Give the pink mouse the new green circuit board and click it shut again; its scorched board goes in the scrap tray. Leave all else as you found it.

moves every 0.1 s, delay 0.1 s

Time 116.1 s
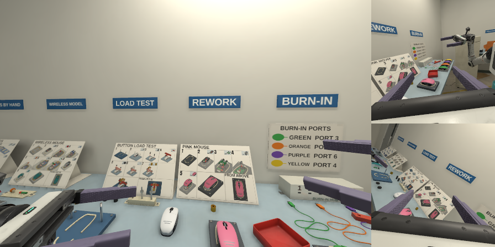C503 R571524315451507587577458547128e626589244 L473548312595507530530495405128e391604247 E496504

L499500500 B515499439
R500500501 B514499445
B512500451
B510500458
B509500465
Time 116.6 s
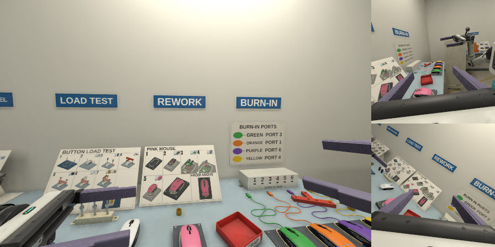C503 R571524316451507587577458547128e627589243 L473548312595507530530495405128e392604249 E496504

B507500473
L499500500 B505500481
R499500500 L499500499 B502500490
hold
R499500500 L499500500
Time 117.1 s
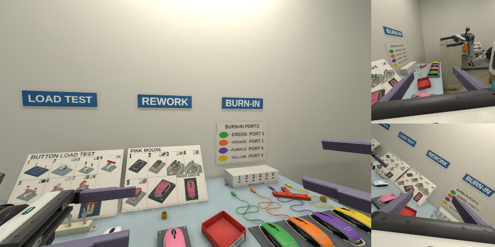C503 R571524316451507587577458547128e627589241 L473548312595507530530495405128e392604251 E496504

hold
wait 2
E501505
E503526
E506558
E509587
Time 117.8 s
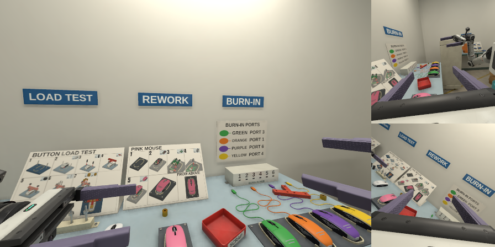C505 R571523315451507587577458547128e627588241 L473547312595507530530495405128e392603251 E497505

E511602
E511596
E508571
hold
hold
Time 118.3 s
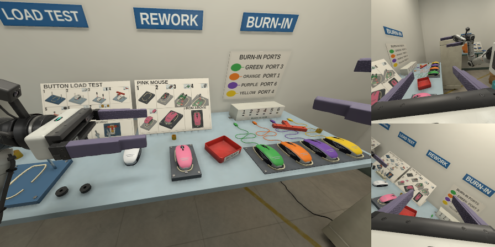C532 R576512313456507589580458543128e628577235 L478536314597507524525495403128e394592258 E500533

hold
hold
hold
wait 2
R500505509498499503460 L500503504496499501460
R499510520496497506460 L500507509492497502460
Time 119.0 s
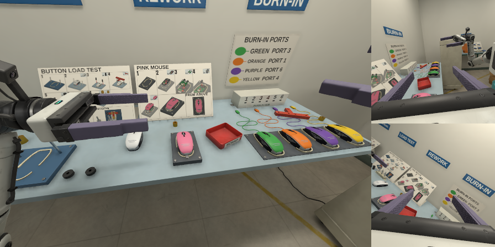C536 R576511313457507590580458542128e628576235 L478535315597507524524495403128e394591259 E500536

R498516530493496508460 L499510514488495502460
R496519535492495510500 L499512516486494502460
R493521537491496510500 L499513517484494503460
R491523538490497510473 L499513518484494503460
R487525537489498510500 L498513518484494503460
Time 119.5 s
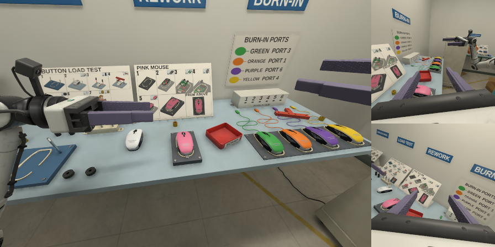C536 R574520329448511585582477553092e627576236 L478540322594518529533474409075e390586261 E500536

R483526535488499509500 L498514517484494504460
R478526531487500507500 L498513517484493504465
R473527528487501506500e498489523 L499513517484493503500
R469527523488503504500e492496529 L499513516484494503500
R466526519488504502500e487500533 L499514517484494503500
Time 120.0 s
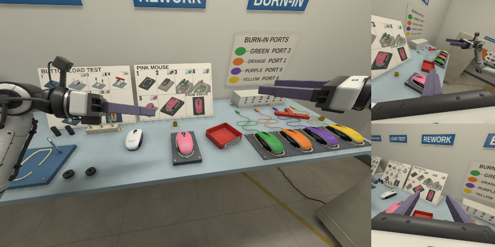C536 R564534348444522580583503556086e629569244 L478548332589533532546451426000e388579267 E500536

R464525514487505500500e483501537 L499513516484494503500
R462525510487506498500 L498513516484494503500
R460524506488507497500 L498513516484494503500
R460522502489507496500 L499513515484493503500
R460521499489507495500 L499513515484493504500
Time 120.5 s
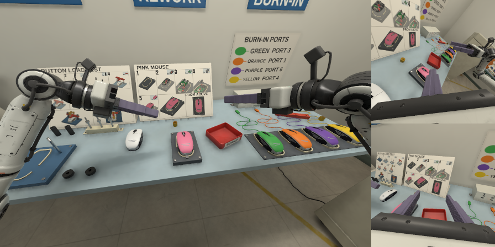C536 R544548355453541578588515545086e618569265 L477555341583548529556434450000e391573274 E500536

R459521497489507494500 L499513516484494503500
R459520495489508493500 L499513516484494503500
R460519493489508493500 L498513515484494503500
R460517491490507493500 L498513514485494503500
R460517489490507492500e458477527 L499513515485494504500
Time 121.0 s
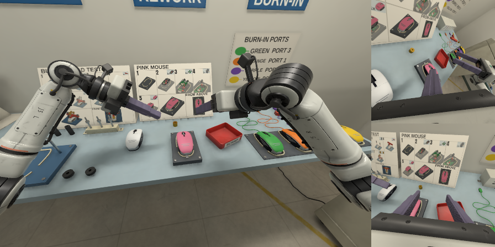C536 R521560354471562573595512528086e596566287 L476562350576561521565427479000e397566283 E500536

R462515488491507492500e461465524 L499512515485493504500
R467513489492507492500e464465519 L499510513486494503500
R474511491493505494500e473473512 L499508510489496502500
R483507494495503496500e482478507 L500506506493497502500
R492504497 L500503503497498501500
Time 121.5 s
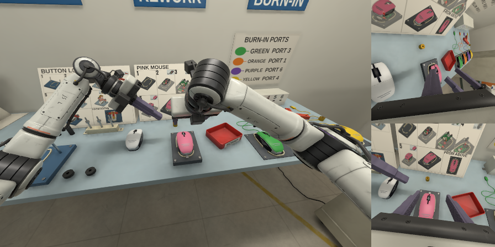C536 R502568348490576565599501514086e576550298 L476569357571570510570429506000e404560290 E500536

hold
hold
hold
R499509499e506499499 L510504499
R499519498e507497499 L522508497
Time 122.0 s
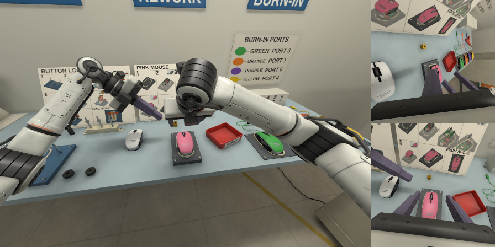C536 R500569347492577563599500513086e574548299 L476569358570571509570429509000e405559291 E500536

R500527497 L533512495
R500532497 L538515494
R499532498 L539517493
R500528499 L535518493
R500520500 L524519494
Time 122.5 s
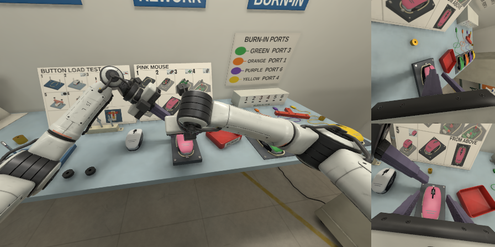C536 R500583346492577563599500513086e577552298 L493576355570571509570429509000e412564292 E500536

R500512500 L513518496
R500506500 L505516498
L502510500e503508497
R500500500 L501508500
hold
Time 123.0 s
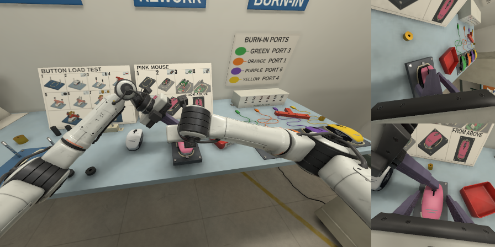C536 R500589346492577563599500514086e578555297 L500584353570570510570429509000e414569291 E500536

hold
hold
R500500501500500500470
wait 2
R500500500
hold
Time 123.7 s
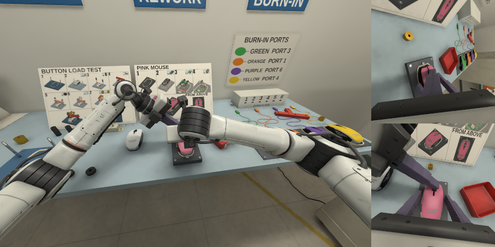C536 R500589346492577563599500514067e578556297 L500584353571570510570429509000e415570291 E500536

hold
R500497500
R500493500
R500489500
R500485500
R500483500
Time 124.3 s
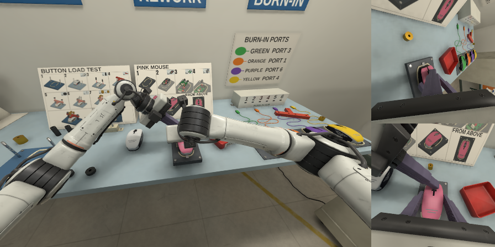C536 R500589346492577563599500514064e578555297 L500584353571570510569429509000e415570291 E500536

R499489502 L500509500
R499489502 L499501499
R499487501 L498486498
R499483501 L496473499
R499480500501499500500 L492464502499500501500
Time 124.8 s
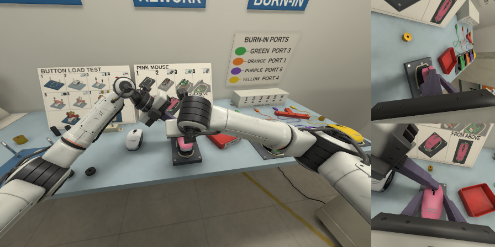C536 R499584346491578562599500514064e577553298 L500580353571570510570429509000e415568292 E500536

R488483495499495500500 L484466504
R472489489500489500500 L478479503
R461496485500485500500 L469491500501499501500
R458500484500483500500 L458495497503498504500
R457502483500482500500 L451498494505498507500
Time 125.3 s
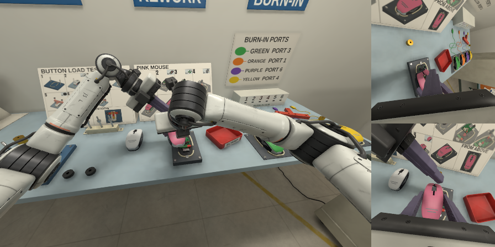C536 R489576342482577561596500528064e571549299 L490567354569571511571430510000e410560293 E500536

R457503483501482500500 L449501491506498509500
R464511485500485500500 L449503490506497510500e470500481
R475526490500490501500 L448503489506497510500e472500480
R487532495500494501500 L449503489505497510500
R495526498 L449503490506497510500
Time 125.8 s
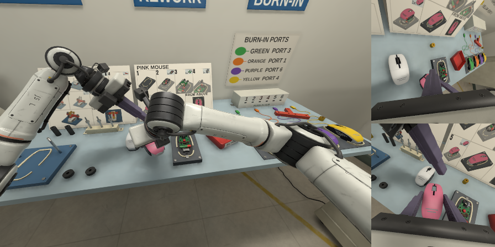C536 R468582335466577554584500554064e563552300 L462567349556580523581441506000e393559283 E500536

R499516499 L450502490506497510500
L451502490505497509500
R501501500 L459502491504498508500
L470501494503499506500
L483501497502499504500
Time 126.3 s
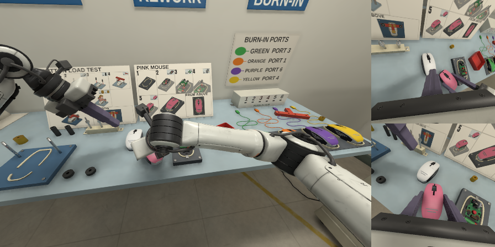C536 R467590334464577553583500556064e564556299 L435568344540585535589455505000e379557269 E500536

L493501499
hold
hold
hold
R500505500503500501500
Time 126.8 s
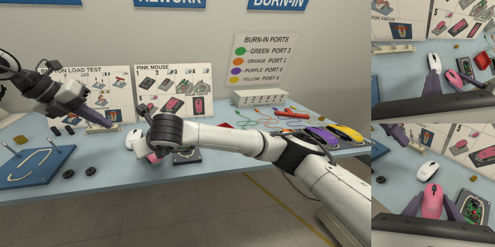C536 R467590334464577553583500556064e564556299 L431568343537585537591458505000e377556266 E500536

R500511500506500502500
R500512500505500502500
R500510500
R499506500501500501500
hold
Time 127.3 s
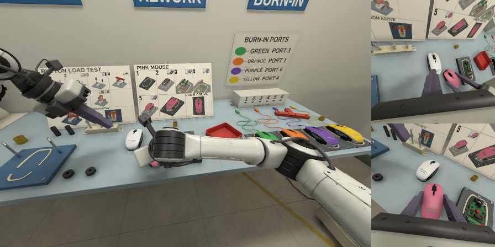C536 R467595334463573558583498556064e566560298 L431568343537585536591458506000e377556266 E500536

hold
hold
R500500500500500500520
hold
hold
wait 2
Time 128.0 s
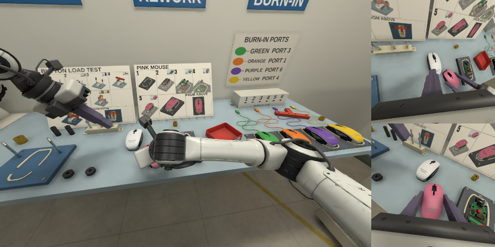C536 R467595334462572558583499556075e566560298 L431568343537585536591458506000e377556266 E500536

hold
R500494500
R500483500
R502472501
R506463504500502499500
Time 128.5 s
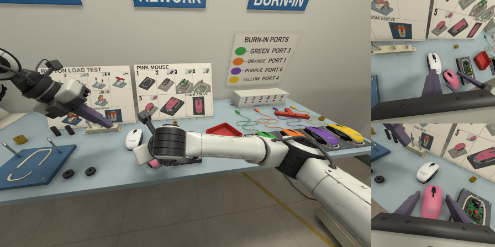C536 R467590334462572558583499556084e566559298 L431568343537585536591458506000e377556266 E500536

R516467511499507499500
R528482519498512500500
R538495526497516500500
R541500527497517499500
R539501525497517499500
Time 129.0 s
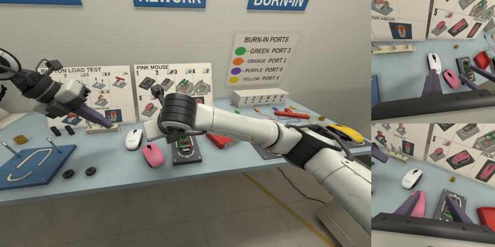C536 R481579343475574562592500538084e569551299 L431568343537585536591458505000e377556266 E500536

R537501524498516499500
R532501521498513500500
R523501515498510500500
R513501508499506499500
R505500503
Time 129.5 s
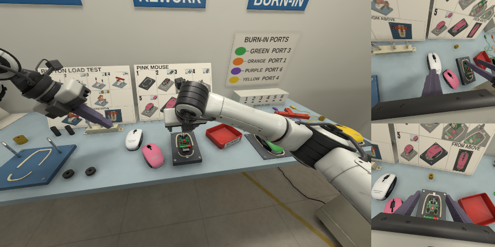C536 R498580354490577562599500515084e574551299 L431568343537585536591458506000e377556266 E500536

R502500501
hold
hold
R500507500500500500460
R500514500500500500460
R500514500500500500460
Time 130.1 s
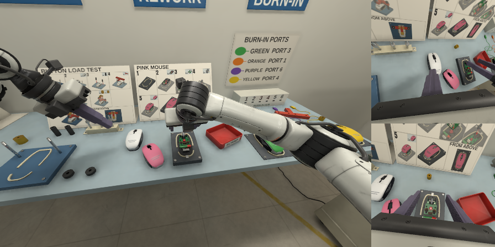C536 R499581354491577563599500514084e575551299 L431568343537585536591458506000e377556266 E500536

R499509500
R499504500
hold
R500501499500500500460
R500500500500500500464
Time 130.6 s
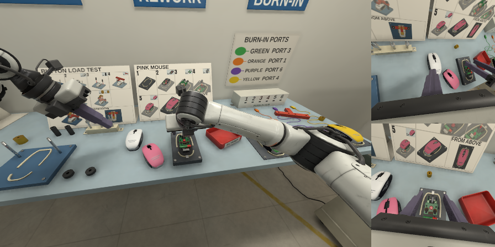C536 R498585354491577563599500514056e575553298 L431568343537585536591458506000e377556266 E500536

R500500500
hold
hold
hold
hold
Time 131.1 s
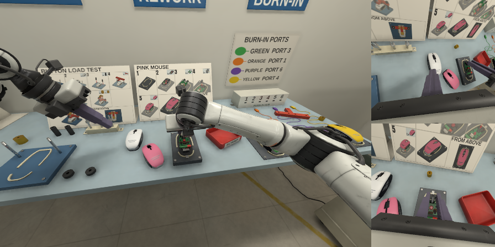C536 R498585354491577563599500514020e575553298 L431568343537585536591458506000e377556266 E500536

R500500500500500500486 L500500500500500500532
hold
hold
hold
hold
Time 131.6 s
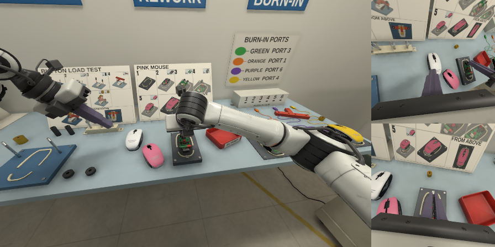C536 R498585354491577563599500514006e575553298 L431568343537585536591458506004e377556266 E500536

hold
hold
hold
R500496500 L506500500501500501500
R501490500 L517502500502499503500
R503483500 L530504501504498506500
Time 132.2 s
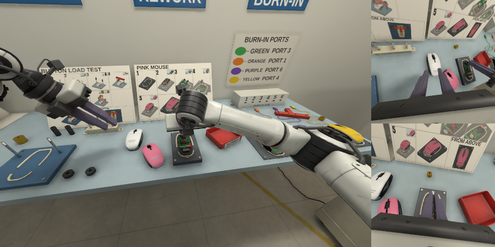C536 R498584354492577563599499514006e575553298 L433569343536586537591459505032e377556267 E500536

R508476501 L540506501505497508500
R520478502 L546506501506497508500
R536489503 L548506501506497509500
R546498503 L549506501506497509500
R549500503 L549506500506497509500e532490530
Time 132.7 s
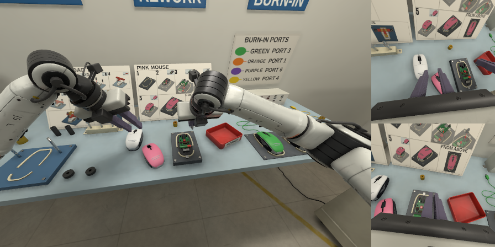C536 R510575355491577563599500514006e582549297 L456572344520586548596474507032e388557279 E500536

R548500503 L548506500506497509500e533480529
R548500503 L548505501506498509500e537475528
R547501503 L548505501506498509500e541473526
R545500503 L548505500506497508500e546469523
R538500503500501500500 L546507500506497508500e548469519
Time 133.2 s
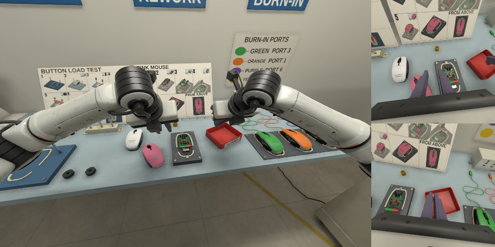C536 R537575356491577563599500514006e604550286 L483575344502581558599490510032e409547295 E500536

R527500502 L544510500505498508500e551472513
R516500501e511499491 L533518500504498506500e540483508
L516526500502499503500e520500503
L505526499
L501522500
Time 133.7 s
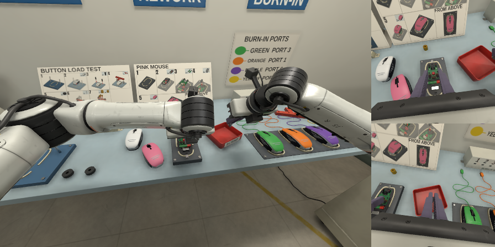C536 R547574357492577563599500513006e613549279 L500583344490576564599501514032e431534301 E500536

L501511500
R500500500
L499501500
hold
hold
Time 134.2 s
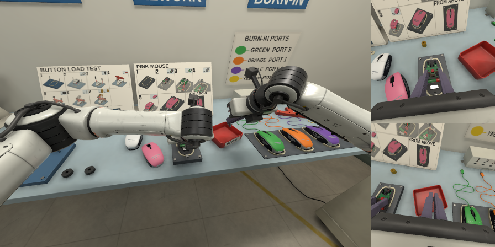C536 R547573357492577563599500513006e613549279 L500588344491576564599500514032e431538301 E500536

L500500500500500500480
hold
hold
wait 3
R507500501 L500496500500500500497
R520500503 L500489500500500500497
